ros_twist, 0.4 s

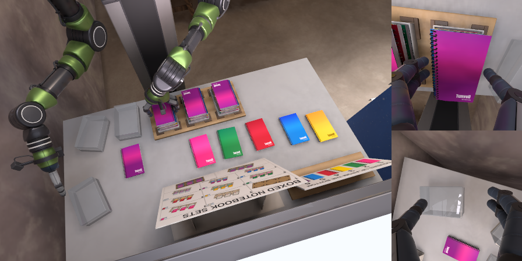R 468 -421 160, 30 -29 -91, -91 -37 -19, 102, tips 0 -60 146, 12 59 147, -12 59 146. L 273 -27 77, 0 0 -100, -1 -100 0, 92, tips 0 55 146, 12 -54 147, -12 -54 147. Base. Camera 755 26 881, -40 6 -91, 27 96 -6

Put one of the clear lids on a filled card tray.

right_twist: {linear: {x: 0.000, y: 0.000, z: 0.000}, angular: {x: 0.00, y: 0.00, z: 0.00}}
right_gripper: {position: 0.102}
right_thumb: {thumb_x: 0.000, thumb_y: 0.000, thumb_z: 0.000}
right_index: {index_x: 0.000, index_y: 0.000, index_z: 0.000}
right_middle: {middle_x: 0.000, middle_y: 0.000, middle_z: 0.000}
left_twist: {linear: {x: 0.004, y: -0.024, z: 0.126}, angular: {x: 0.00, y: 0.00, z: -0.02}}
left_gripper: {position: 0.097}
left_thumb: {thumb_x: 0.000, thumb_y: 0.009, thumb_z: 0.000}
left_index: {index_x: 0.000, index_y: -0.010, index_z: 0.000}
left_middle: {middle_x: 0.000, middle_y: -0.010, middle_z: 0.000}
cmd_vel: {linear: {x: 0.000, y: 0.000}, angular: {z: 0.000}}
